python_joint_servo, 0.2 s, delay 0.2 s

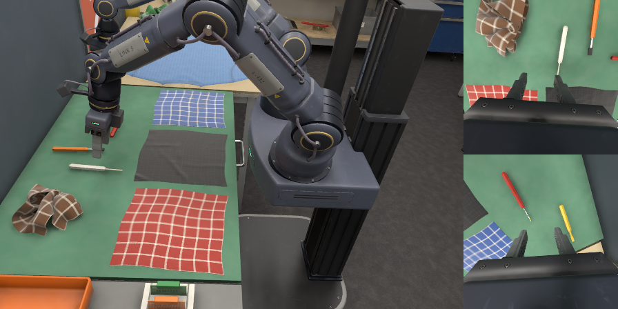R joints 1 51 2 62 -24 64 -56, 630 -228 889, 8 0 -100, 91 -41 7, 50. L joints -7 44 5 87 -36 47 30, 568 135 873, 19 0 -98, -5 -100 -1, 50. Torso joints 475. Base. Camera 294 875 1443, -6 -79 -61, -100 2 7
right.servo_j([0.011, 0.887, 0.041, 1.087, -0.424, 1.122, -0.974])
right.gripper.move(0.050)
left.servo_j([-0.124, 0.765, 0.093, 1.517, -0.623, 0.827, 0.522])
left.gripper.move(0.050)
torso.move(0.475)
base.move(0.000, 0.000, 0.000)

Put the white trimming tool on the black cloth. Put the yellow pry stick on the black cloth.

right.servo_j([0.122, 1.118, 0.094, 0.773, -0.462, 1.167, -1.349])
left.servo_j([-0.180, 1.027, 0.067, 1.239, -0.648, 0.800, 0.547])
